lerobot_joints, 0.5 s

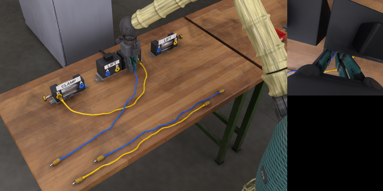R joints 151 39 -10 92 -33 -54 44, 687 -626 51, -2 2 -100, -80 -60 0, 14. Torso joints 508. Camera 617 561 1069, 0 -69 -72, -100 -1 1
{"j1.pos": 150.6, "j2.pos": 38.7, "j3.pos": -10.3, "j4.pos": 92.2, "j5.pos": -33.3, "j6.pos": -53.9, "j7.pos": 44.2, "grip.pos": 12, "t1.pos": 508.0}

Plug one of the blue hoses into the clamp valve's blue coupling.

{"j1.pos": 149.9, "j2.pos": 38.8, "j3.pos": -10.1, "j4.pos": 90.9, "j5.pos": -33.6, "j6.pos": -53.6, "j7.pos": 43.8, "grip.pos": 0, "t1.pos": 507.5}
